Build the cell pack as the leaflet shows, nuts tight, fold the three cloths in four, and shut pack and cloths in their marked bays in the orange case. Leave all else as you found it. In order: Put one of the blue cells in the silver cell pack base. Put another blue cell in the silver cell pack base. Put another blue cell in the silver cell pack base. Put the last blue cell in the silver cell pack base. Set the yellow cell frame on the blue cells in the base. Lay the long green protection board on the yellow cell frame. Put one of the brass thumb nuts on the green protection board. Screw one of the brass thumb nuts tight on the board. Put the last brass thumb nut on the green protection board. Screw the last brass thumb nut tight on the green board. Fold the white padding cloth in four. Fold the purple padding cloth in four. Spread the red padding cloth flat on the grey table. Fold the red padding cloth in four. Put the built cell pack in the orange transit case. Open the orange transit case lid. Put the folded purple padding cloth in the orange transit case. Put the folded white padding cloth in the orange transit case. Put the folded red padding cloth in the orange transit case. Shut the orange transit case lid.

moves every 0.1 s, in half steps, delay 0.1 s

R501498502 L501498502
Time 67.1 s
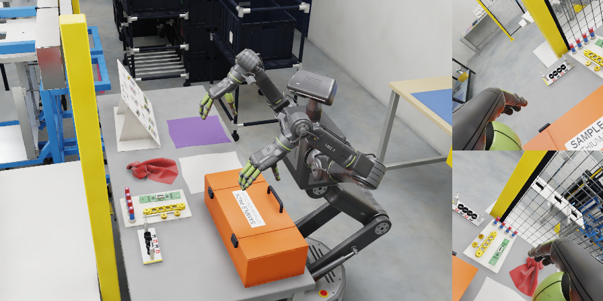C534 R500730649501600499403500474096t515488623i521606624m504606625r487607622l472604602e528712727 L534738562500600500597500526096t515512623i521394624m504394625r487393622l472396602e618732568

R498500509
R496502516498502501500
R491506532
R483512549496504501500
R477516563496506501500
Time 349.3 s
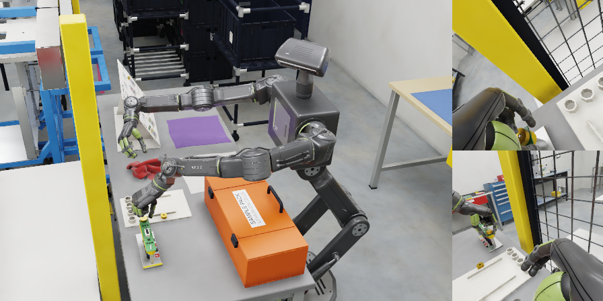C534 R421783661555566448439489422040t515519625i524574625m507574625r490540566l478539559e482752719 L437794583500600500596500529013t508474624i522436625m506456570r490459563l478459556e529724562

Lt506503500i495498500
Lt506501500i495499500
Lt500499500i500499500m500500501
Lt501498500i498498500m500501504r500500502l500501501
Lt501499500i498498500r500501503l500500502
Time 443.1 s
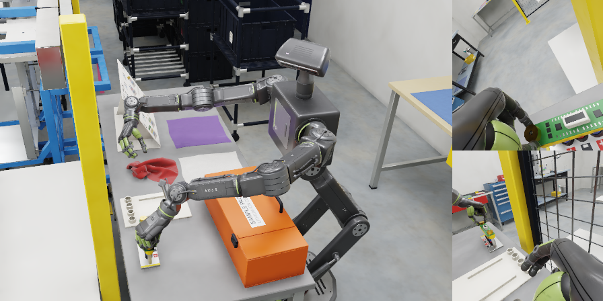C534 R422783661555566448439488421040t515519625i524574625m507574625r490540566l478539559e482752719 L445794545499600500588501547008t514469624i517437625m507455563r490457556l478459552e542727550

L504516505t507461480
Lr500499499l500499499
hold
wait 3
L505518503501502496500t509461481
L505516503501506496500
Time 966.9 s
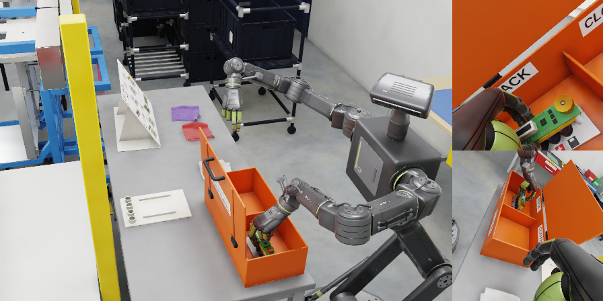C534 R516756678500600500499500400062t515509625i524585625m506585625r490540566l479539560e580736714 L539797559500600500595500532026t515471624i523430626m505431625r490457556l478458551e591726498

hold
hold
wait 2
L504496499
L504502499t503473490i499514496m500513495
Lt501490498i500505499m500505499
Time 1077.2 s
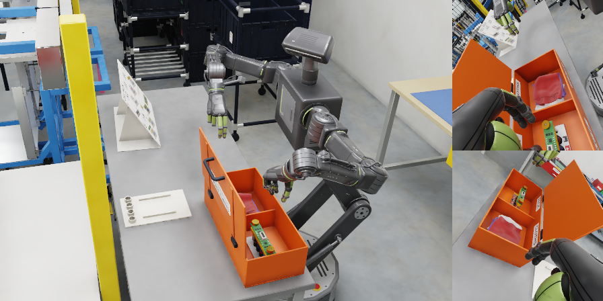C534 R501759674500600500509500400087t514496624i524598626m507598625r490540566l478539560e494725772 L549753564500600500556500417031t515476625i524431625m506430625r490460567l478461559e620737569

R483488549500510500500t500495499i500505499m500506500
R485490548500510500500e519492540
R487490546500508500500t500497499i500504499m500504500e518496538
R488490537500506500500e513502529
R493494525502504499500e508502519
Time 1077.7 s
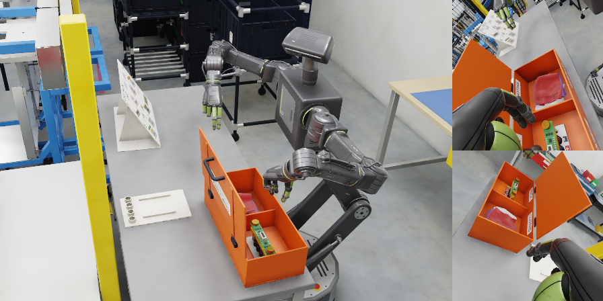C534 R496756687500600499501499400096t515489623i524605624m507605626r490540566l478539560e499725785 L549753564500600500556500417031t515476625i524431625m506430625r490460567l478461559e620737569

R496496514t500499500e504496505
hold
hold
hold
L496492507498500501500
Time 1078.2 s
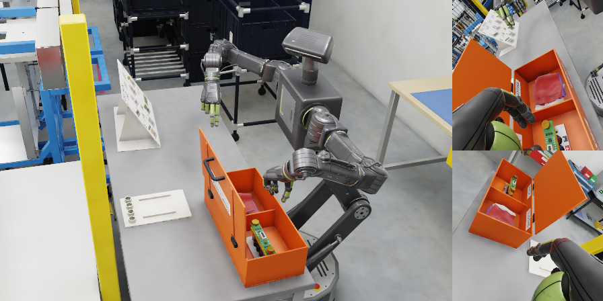C534 R495755690500600500499500400096t515487623i524606624m507606626r490540566l478539560e500725787 L549753564500600500556500417031t515476625i524431625m506430625r490460567l478461559e620737569

L489484512498498499500t500499500m500501500
R501498504 L478472517497494497500
L468462524497490497500t500498500i500499501r500500499
L457454532495488497500t500499500i500501501m500501500
L450446536495488497500i500499500
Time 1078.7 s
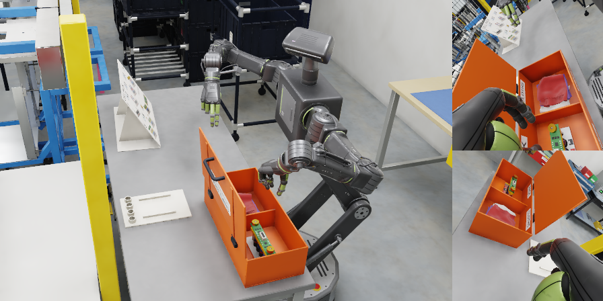C534 R495755690500600500499500400096t515488623i524606624m507606626r490540566l478539560e500725787 L544747567502600498560497420029t515475625i524430625m506431625r490460566l478461559e615736567

L449444538494486495500t500499500i500502500m500501500
L451444538494486495500i500502500
L455450532495488497500t500494499i499505499m500503499
L464458527497490497500t500499500i500502500m500501500
L477470520498494499500
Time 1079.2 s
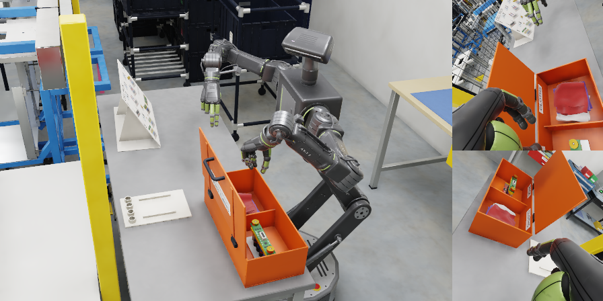C534 R495755690500600500499500400096t515488623i524606624m507606626r490540566l478539560e500724787 L531733576506600493569491429025t515473624i524433625m506432625r490460566l478461559e598731565

L487482512498496501500
L496490507
Lt500501500
hold
hold
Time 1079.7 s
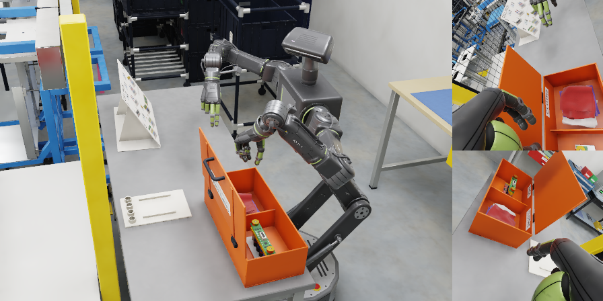C534 R495755690500600500499500400096t515488623i524606624m507606626r490540566l478539560e500724787 L527729578507599493572489431025t515473624i524433626m506433625r490460566l478461559e592729565

L496494501500494500500
L490492501499488498500
L485488500499482498500
L481484499500474500500
L479482498498472501500
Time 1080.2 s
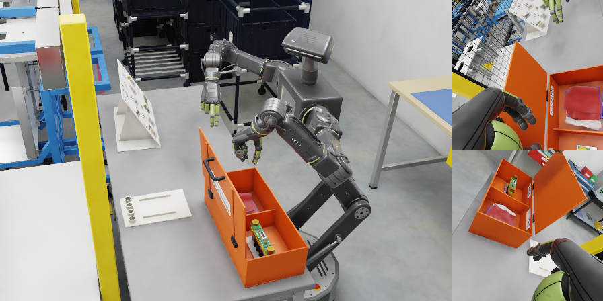C534 R495755690500600500499500400096t515488623i524606624m507606626r490540566l478539560e500724787 L524727578509599494579489440025t515473624i524433626m506433625r490460566l478461559e590729565

L479482498498472501500
L477484499500472500500
L477484499499472498500
L479484498498472499500
L479482500498472501500
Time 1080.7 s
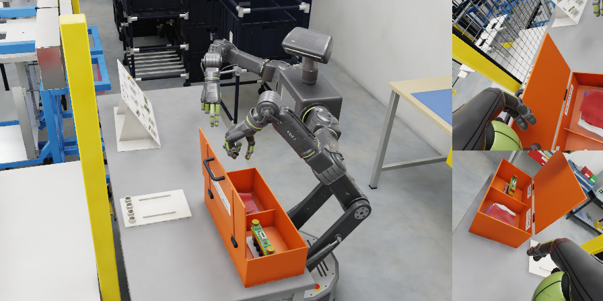C534 R495755690500600500499500400096t515488623i524606624m507606626r490540566l478539560e500724787 L518723577511599496592488463025t515473624i524433626m506433625r490460566l478461559e586726566

L479484500500472500500e487484504
L477484499500472500500
L472490496498472501500
L465498496498472501500
L461502495500472500500
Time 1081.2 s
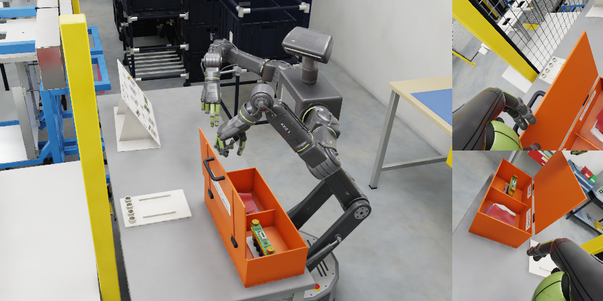C534 R495755690500600500499500400096t515488623i524606624m507606626r490540566l478539560e500724787 L510720575512599499599488490025t515473624i524433626m506433625r490460566l478461559e581723567

L461504495500472500500
L458506494498472501500
L458506494498472501500
L459506496498472501500
L461506495500472500500
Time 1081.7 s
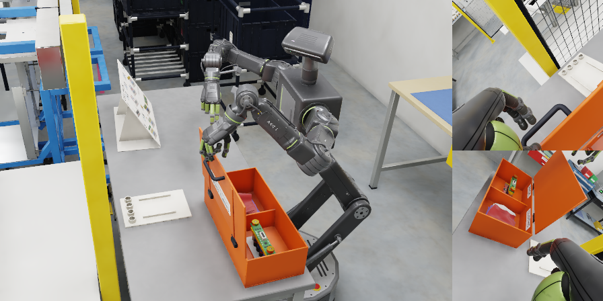C534 R495755690500600500499500400096t515488623i524606624m507606626r490540566l478539560e500724787 L498722573512599502598488517025t515473624i524433626m506433625r490460566l478461559e574721569

L470504497500478500500
L480500498498486501500
L492498500498492501500
L499498502
hold
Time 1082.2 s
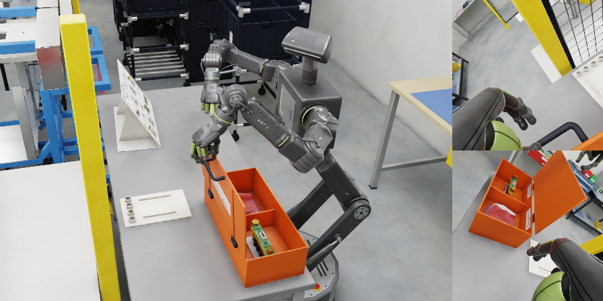C534 R495755690500600500499500400096t515488623i524606624m507606626r490540566l478539560e500724787 L492723572512599504594488532025t515473624i524433626m506433625r490460566l478461559e568720571

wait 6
L503498503
L503502503
L503506503
L503508503
L503508503
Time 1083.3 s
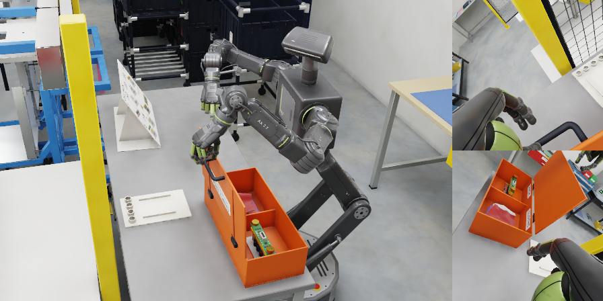C534 R495755690500600500499500400096t515488623i524606624m507606626r490540566l478539560e500724787 L492724572512599503594488532025t515473624i524433626m506433625r490460566l478461559e568720571

L503508503
L503508503
L503508503
L503508503
L503508503
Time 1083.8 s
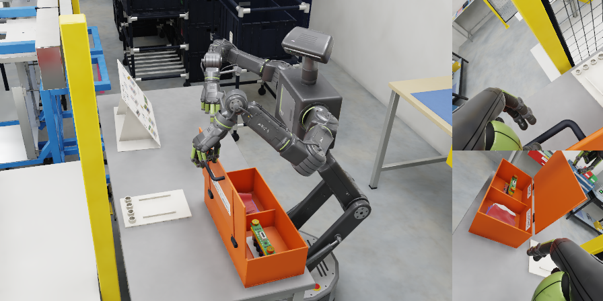C534 R495755690500600500499500400096t515488623i524606624m507606626r490540566l478539560e500724787 L492728572512599504594488532025t515473624i524433626m506433625r490460566l478461559e570722570

L503508503
L503508503e508500498
L503508503
L503508503
L502510501
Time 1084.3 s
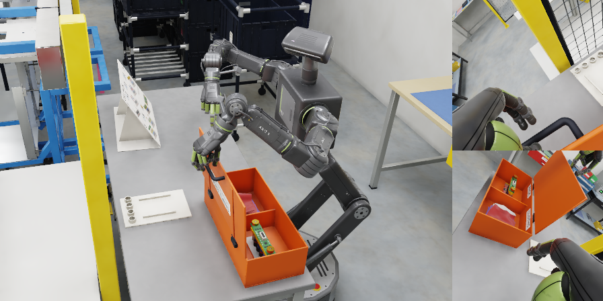C534 R495755690500600500499500400096t515488623i524606624m507606626r490540566l478539560e500724787 L492731572512599504594488532025t515473624i524433626m506433625r490460566l478461559e572723569

L502508501
L503508503
L503508503
L503508503
L503508503
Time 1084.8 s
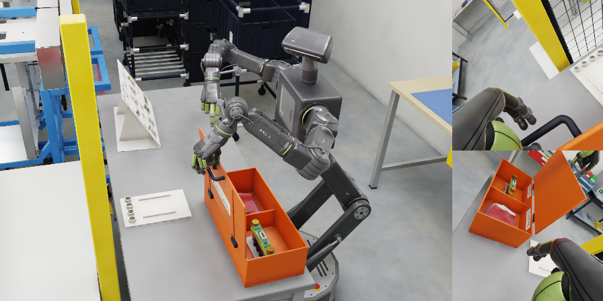C534 R495755690500600500499500400096t515488623i524606624m507606626r490540566l478539560e500724787 L493734572512599504594488532025t515473624i524433626m506433625r490460566l478461559e573724569

L502508501
L502508501
L503510503
L503510503
L503508503
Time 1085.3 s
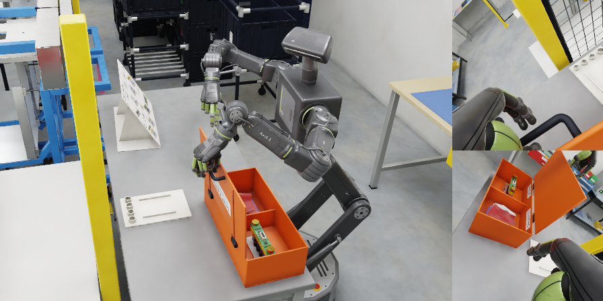C534 R495755690500600500499500400096t515488623i524606624m507606626r490540566l478539560e500724787 L493737572512599504594488532025t515473624i524433626m506433625r490460566l478461559e574726568

L503508503t500501500
L503508503
L503506503
L503504503
hold
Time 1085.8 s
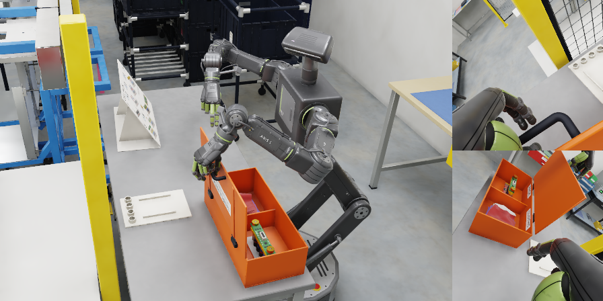C534 R495755690500600500499500400096t515488623i524606624m507606626r490540566l478539560e500724787 L493740572512599504594488532025t515473624i524433626m506433625r490460566l478461559e575727568

hold
Lt500498500i500504500m500502500
Lt500495500i500506500m500505500
Li500506500m500505500
Lt500496500i500507500m500505500
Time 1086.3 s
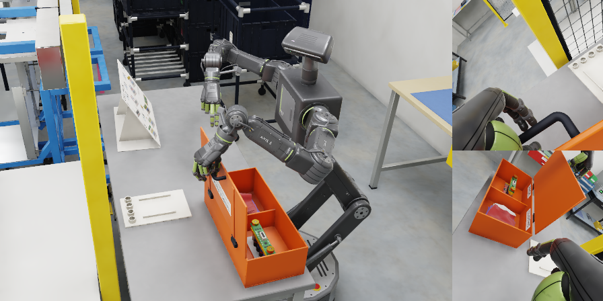C534 R495755690500600500499500400096t515488623i524606624m507606626r490540566l478539560e500724787 L493740572512599504594488532018t515471624i524438626m506436625r490460566l478461559e576727568

Lt500496500i500506500m500505500
Lt500496500i500507500m500505500
Lt500496500i500507499m500505500
Lt500498500m500505500
Lt500501500m500505500
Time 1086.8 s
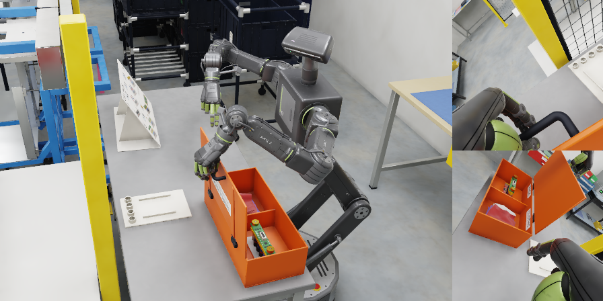C534 R495755690500600500499500400096t515488623i524606624m507606626r490540566l478539560e500724787 L493740572512599504594488532004t515465624i524448626m506444626r490460566l478461559e576727567

Lt500499500i499500500
Lt500493498i499502499m500501498
Lt501485496i498506498m500504497r500500497l501499498
Lt502480493i498509497m499507496
Lt502483493i498508497r500500497l501499497
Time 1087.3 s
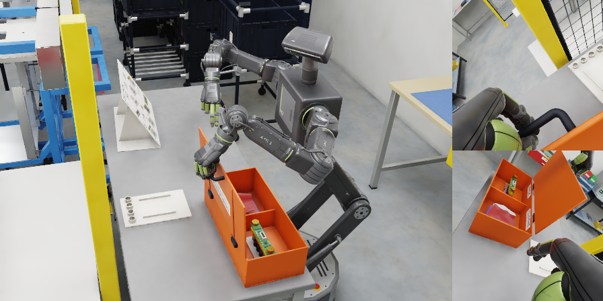C534 R495755690500600500499500400096t515488623i524606624m507606626r490540566l478539560e500724787 L493740572512599504594488532000t515459623i523451625m506449623r490460564l479461558e576727567

Lt502485494i498509497r500500497
Li497509496m500505498l500500498
Li497510496r500500497l500500498
Lr500500497l500500498
Lt502485494l500499498
Lr500499497l500499498
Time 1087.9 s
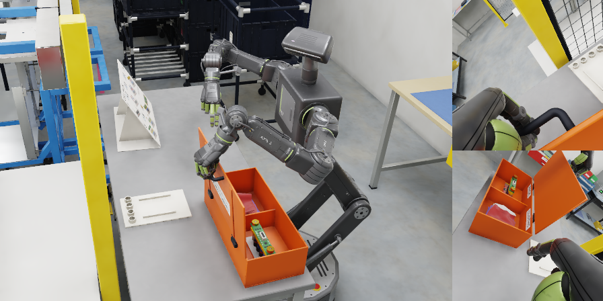C534 R495755690500600500499500400096t515488623i524606624m507606626r490540566l478539560e500724787 L493741572512599504594488532000t515458623i524451625m506452623r490460560l479460554e576727567

Li496510496l500499498
L501494504l500499498
Li497511495r500499499
L502494501
Lr499498499
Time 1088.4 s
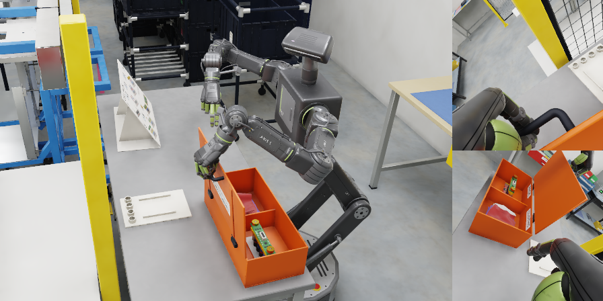C534 R495755690500600500499500400096t515488623i524606624m507606626r490540566l478539560e500724787 L493740572512599504594488532000t515458623i523451625m506452623r490459557l478458551e575727568

hold
Li496510496
L504492505
L511492507
L517490507
R503498503 L522490510
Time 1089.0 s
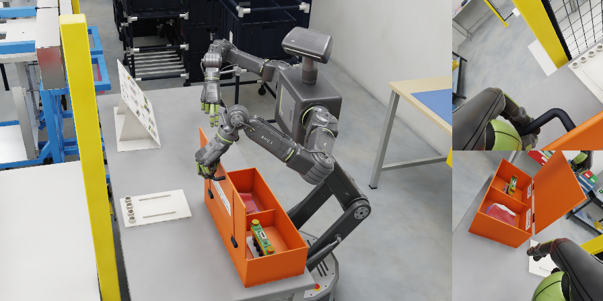C534 R495755690500600500499500400096t515488623i524606624m507606626r490540566l478539560e500724787 L494740572512599504594488532000t515458623i524451625m506452623r490457556l478458551e576727567

L526488511502500499500
L528488510501500498500
L529490512
L531490514501502498500
L534490515
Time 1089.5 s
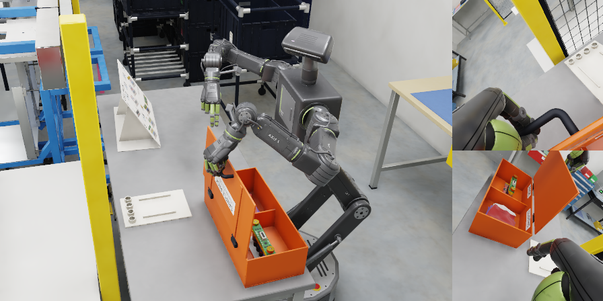C534 R495755690500600500499500400096t515488623i524606624m507606626r490540566l478539560e500724787 L501739575513599504594487532000t515459623i524451625m506452623r490457556l478458551e581728566

L536492514501500498500
L536490516
L538490516
L538492516501500498500
L538494516
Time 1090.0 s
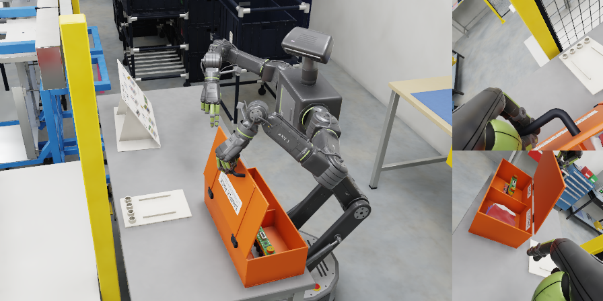C534 R495755690500600501499501400096t515488623i524606624m507606626r490540566l478539560e500724787 L511739578514599505594485532000t516459623i524450625m506452623r490457556l478458551e587729565

L536494514501502498500t503484494i496512495m500504498
L534496515
L534498515501500498500
L534498515
L529498514
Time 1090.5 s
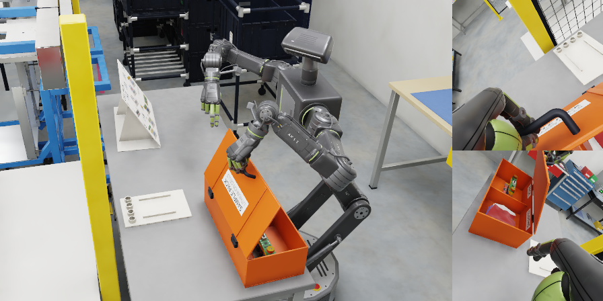C534 R495755690500600501499501400096t515488623i524606624m507606626r490540566l478539560e500724787 L520741581517598506593482532000t516459624i525449626m506453623r490457556l478458551e594731565

L527500513499502498500
L524500511501502498500
L522498510
L517496509
L511494507
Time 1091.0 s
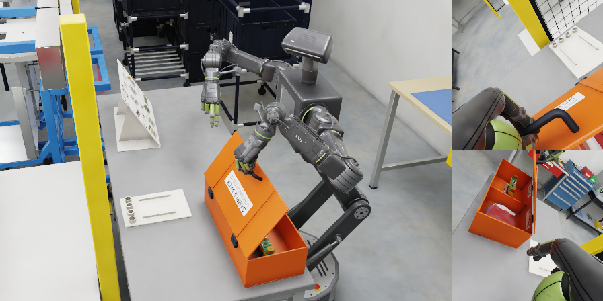C534 R495755690500600500499500400096t515488623i524606624m507606626r490540566l478539560e500724787 L526743583518598506593481531000t516460624i525449626m506453623r490457556l478458551e600732565

hold
hold
L508496506
L512504507499500498500
L517506509
L519506509
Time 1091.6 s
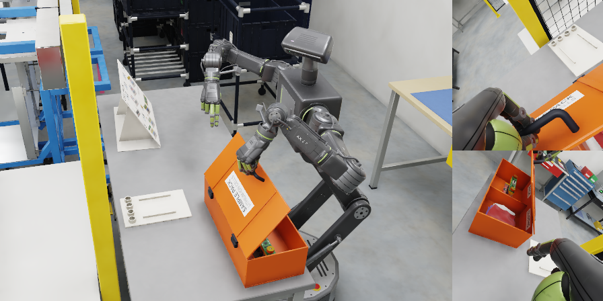C534 R495755690500600500499500400096t515488623i524606624m507606626r490540566l478539560e500724787 L527745583518598506593481532000t516460624i524449626m506453623r490457556l478458551e602733565

L519508509501502498500
L522510510
L524512511
L526514511
L526518511501500498500
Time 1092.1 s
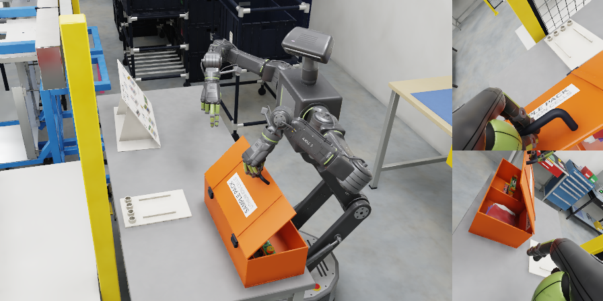C534 R495755690500600500499500400096t515488623i524606624m507606626r490540566l478539560e500724787 L533748585519598506593480531000t516460624i524450626m506453623r490457556l478458551e608734566

L524520511
L524518510
L522518510501500498500
L519518509i496513494
L519516509e520508504
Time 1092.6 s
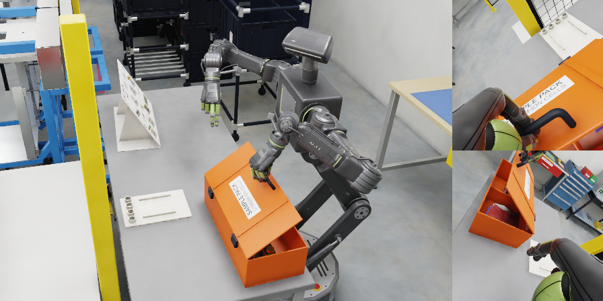C534 R495755690500600500499500400096t515488623i524606624m507606626r490540566l478539560e500724787 L539755587521597507592478531000t516459624i524451625m506453623r490457556l478458551e616735567

L517514507499502498500e516510504
L515514508e516506504
L513512509e516502504
L511508507e514502504
L506502505t502482493i493511495m500504498e507502502
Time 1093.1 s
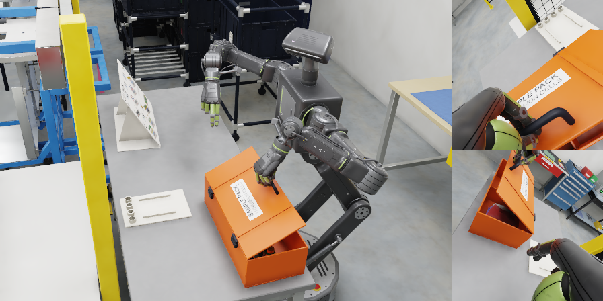C534 R495755690500600500499500400096t515488623i524606624m507606626r490540566l478539560e500725787 L543760589522597507592476531000t517459624i526453625m506454622r490457556l478458551e621737569

Le502500499
hold
Lt503483493
L502498499i502512495
L504500501
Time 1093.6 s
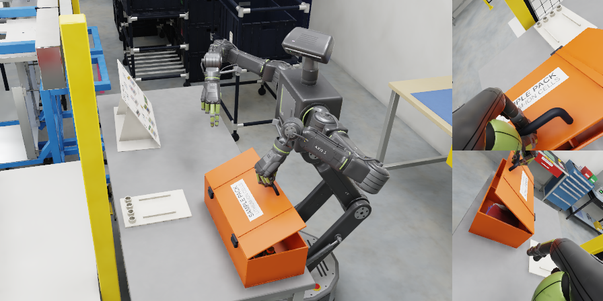C534 R495755690500600500499500400096t515488623i524606624m507606626r490540566l478539560e500725787 L544761589522597507592476531000t515459624i518450625m506454622r490457556l478458551e622737569

L505504503501500498500
L506506505
L506506505
L506506505i496511495
L506506505
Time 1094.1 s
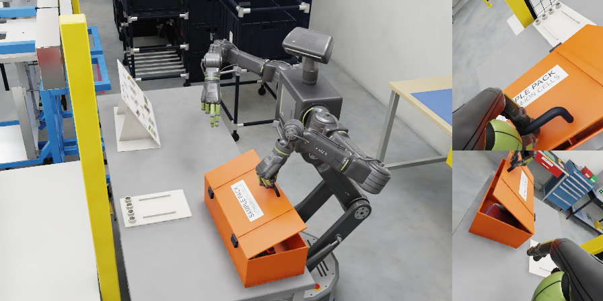C534 R495755690500600500499500400096t515488623i524606624m507606626r490540566l478539560e500725787 L545763589524597508592475531000t517459623i524451625m507454622r490457556l478458551e623738570

L506508505t503483493
L506508505
L506506505
L503506503499500498500i496512495
L503508503t504483493
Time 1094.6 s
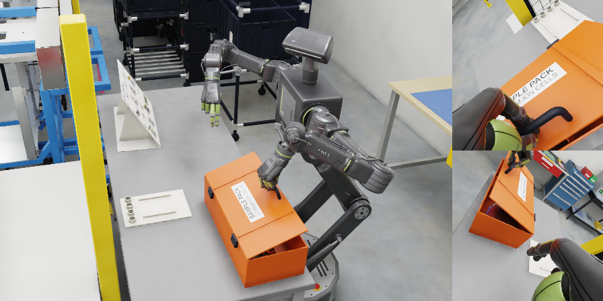C534 R495755690500600500499500400096t515488623i524606624m507606626r490540566l478539560e500725787 L546765590523597508592475531000t517459623i524451625m507454622r490457556l478458551e626738571

L505508503
L505506503
L505506503i499512495
L505508503502500499500
L505508503
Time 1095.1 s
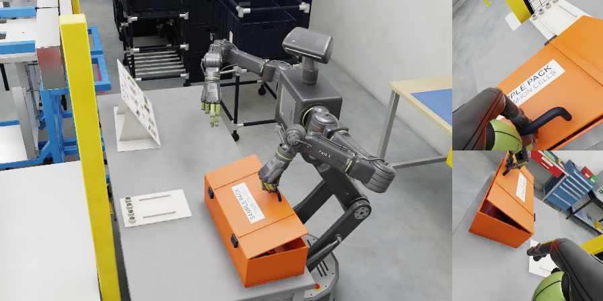C534 R495755690500600500499500400096t515488623i524606624m507606626r490540566l478539560e500725787 L548768590524597508592475531000t517459624i521450625m507454622r490457556l478458551e628738572

L503508503e501508504
L503508503499500498500
L502506501
L502508501
L503508503t505482493
